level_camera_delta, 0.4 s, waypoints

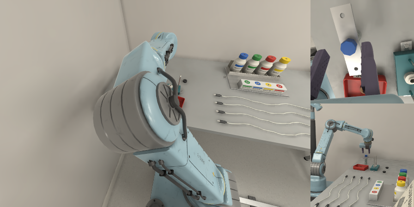R -42 370 421, -38 92 7, 20 0 98, 46. Camera 490, 0 79 61, 100 0 0

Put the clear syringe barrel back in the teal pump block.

R499543492500500500500
